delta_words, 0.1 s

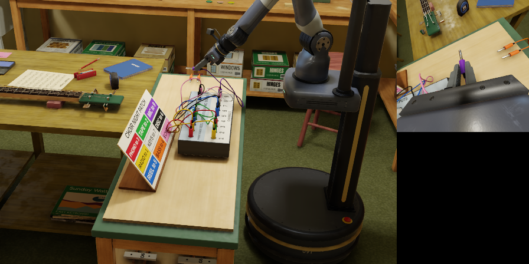R 20 841 2034, -69 70 18, 27 1 96, 13. Base. Camera 998, 1 49 87, 100 -2 0

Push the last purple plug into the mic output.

R up 20 near 13 tipnear 1 tipright 2 close 13
